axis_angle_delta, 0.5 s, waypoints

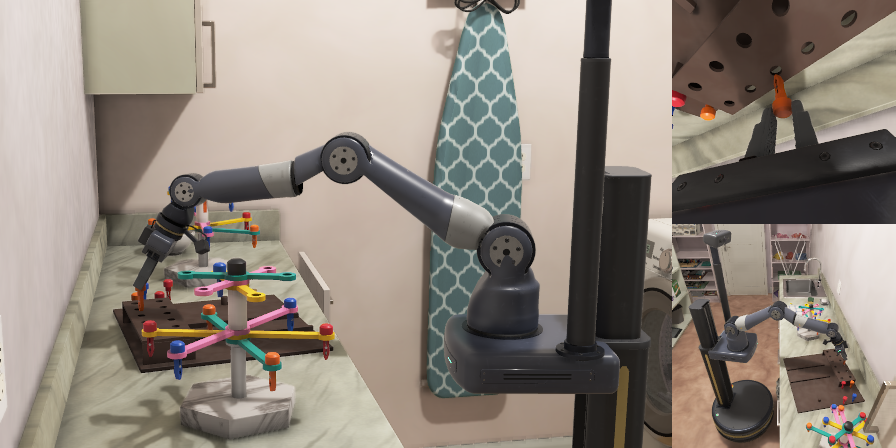R 815 -86 135, 48 0 -87, 1 100 0, 21. Base. Camera 400 1821 633, 0 -98 -19, -100 0 0

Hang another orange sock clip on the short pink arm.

position: -10.7 12.1 8.2; rotation: 0.01 0.01 -1.00 25.8; gripper: 0.0
base: 0.0 0.0 0.0
